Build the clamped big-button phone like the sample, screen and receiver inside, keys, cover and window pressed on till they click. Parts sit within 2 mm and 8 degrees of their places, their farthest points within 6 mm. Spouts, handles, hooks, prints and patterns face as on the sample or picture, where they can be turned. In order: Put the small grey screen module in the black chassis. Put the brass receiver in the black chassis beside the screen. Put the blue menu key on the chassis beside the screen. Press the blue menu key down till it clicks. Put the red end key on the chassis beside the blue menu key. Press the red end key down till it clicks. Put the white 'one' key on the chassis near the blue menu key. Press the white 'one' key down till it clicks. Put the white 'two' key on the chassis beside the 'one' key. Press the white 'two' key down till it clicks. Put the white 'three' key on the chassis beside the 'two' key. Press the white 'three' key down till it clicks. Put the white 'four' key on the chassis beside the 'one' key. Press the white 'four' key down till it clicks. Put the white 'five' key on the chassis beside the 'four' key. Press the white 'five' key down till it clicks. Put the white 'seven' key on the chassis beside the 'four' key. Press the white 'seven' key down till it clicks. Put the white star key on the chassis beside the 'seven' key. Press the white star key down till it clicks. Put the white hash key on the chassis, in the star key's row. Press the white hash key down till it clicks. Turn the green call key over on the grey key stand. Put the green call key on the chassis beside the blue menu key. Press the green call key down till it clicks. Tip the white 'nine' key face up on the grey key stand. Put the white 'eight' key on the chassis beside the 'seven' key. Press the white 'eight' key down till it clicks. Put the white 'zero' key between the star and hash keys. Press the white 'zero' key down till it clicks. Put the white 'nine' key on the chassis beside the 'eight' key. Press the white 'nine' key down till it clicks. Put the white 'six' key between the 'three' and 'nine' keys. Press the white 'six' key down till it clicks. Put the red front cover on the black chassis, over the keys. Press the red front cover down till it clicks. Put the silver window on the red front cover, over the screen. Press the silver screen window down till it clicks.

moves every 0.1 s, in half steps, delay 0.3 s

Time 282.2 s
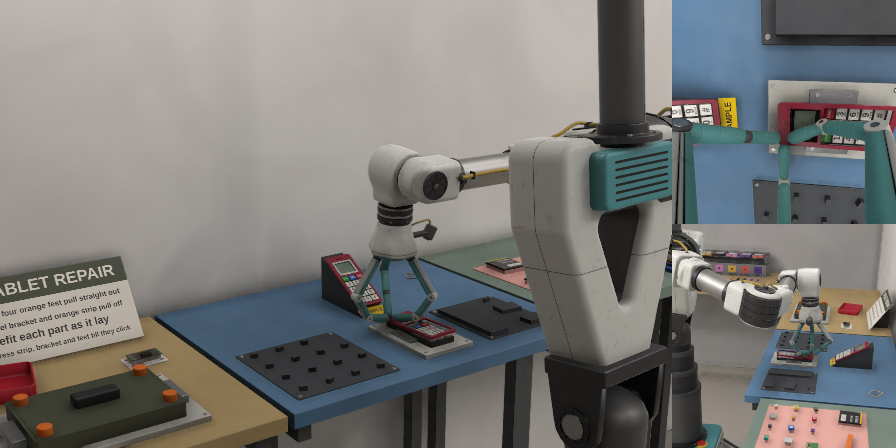C515 R518653634496600506510506401010t500488667i511506666m492505667e609579657

Rt500497500i502501500m498501500
Rt500497500i503502500m497502500
Rt500495500i505503500m493504500
Rm493504500
Rt500497500
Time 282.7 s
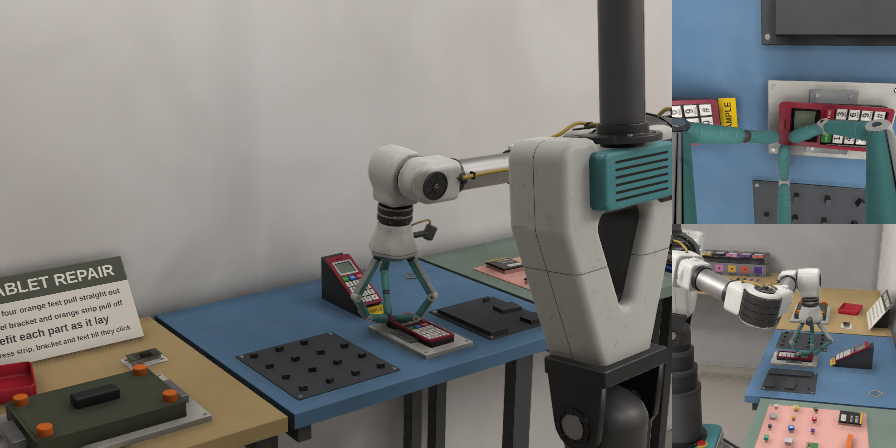C515 R518653634496600506510506401015t500485667i513507667m490506667e609579657

hold
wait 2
R500494498
R500488498500504500500t500496501i503502501m497501501
R506476497498514500500t500491501i507504501m493504501
R515468496496532500500i507504500
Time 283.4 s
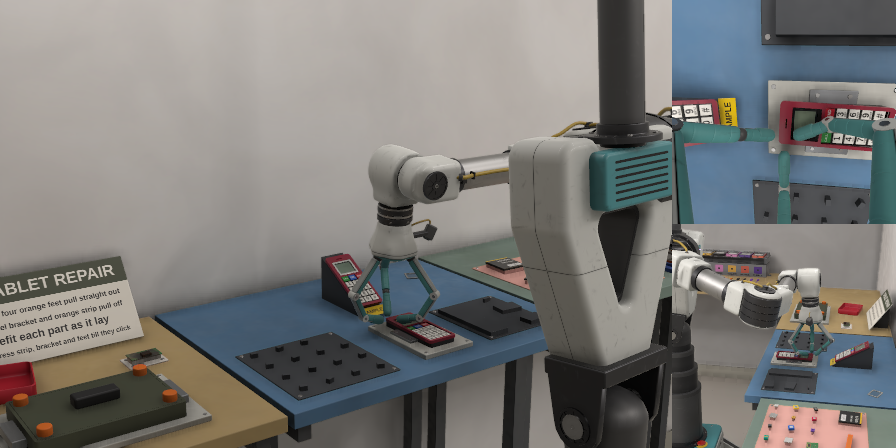C515 R518653634496600506510506401026t500481667i517510667m483510667e609579657

R527470495494560499500
R537480496490582497500
R537500496490582495500
R531512495492568495500
R519514496496542498500e516506498
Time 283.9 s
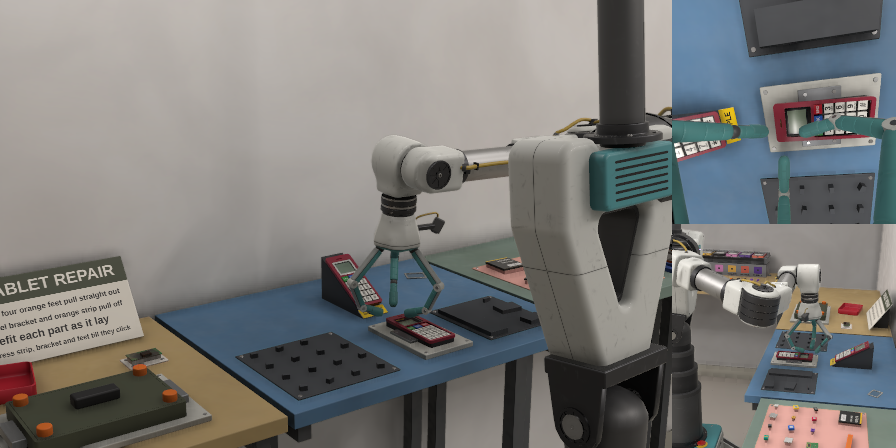C515 R521648634497600504490504401043t500472668i524514667m476514668e610578658

R508508497498522498500
hold
hold
hold
hold
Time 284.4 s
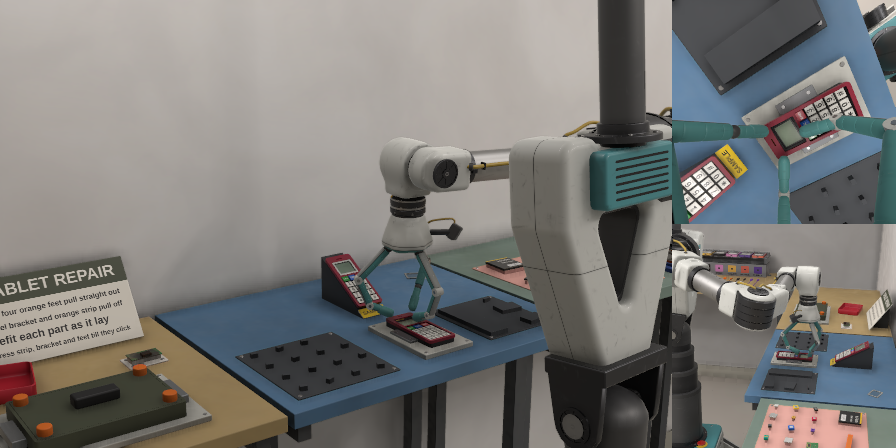C515 R526650633500600500455500411043t500472668i524514667m476514668e614579657

R500502496
R501506494
R501508494
R498506496
R498504498
R498502498500498500500
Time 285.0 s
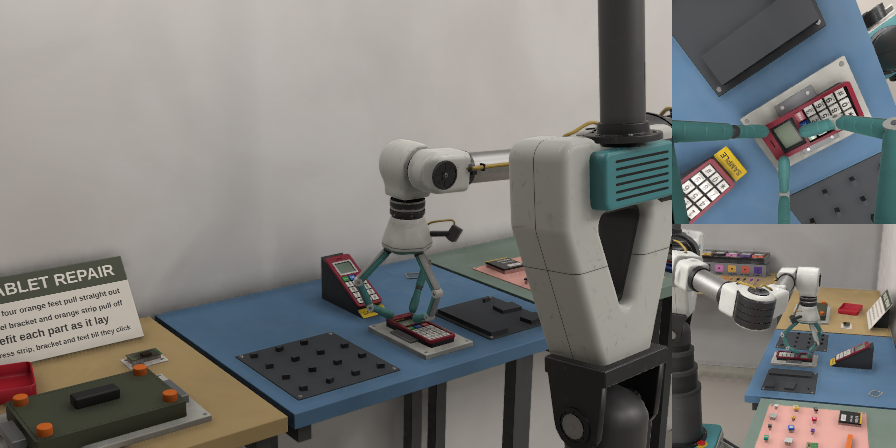C515 R526651633500600500454500411043t500472668i524514667m476514668e614580657

R498500498500496500500
hold
R498500498500496500500
R498498498500496500500
hold
